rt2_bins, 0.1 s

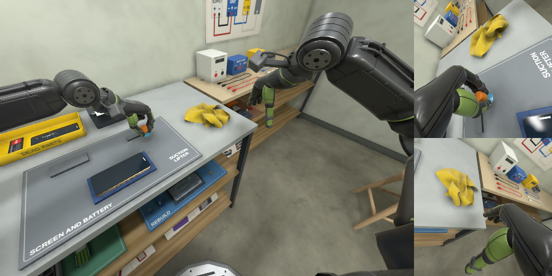R 457 -244 945, 0 0 -100, 100 0 0, 96, tips 15 -12 123, 21 106 124, 4 106 125, -13 107 122, -28 104 102. L 544 118 857, 6 1 -100, -68 73 -3, 9, tips 16 -36 125, 20 -60 124, 4 -61 124, -10 -41 61, -21 -40 56. Base. Camera 104 -17 1197, 72 -14 -68, -19 -98 0

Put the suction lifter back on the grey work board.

0 128 128 128 128 128 128 0 128 128 128 128 128 128 128 128 128 128 128 128 128 128 128 131 127 121 129 128 129 255 128 128 128 128 128 128 128 128 128 128 128 128 128 128 128 128 128 128
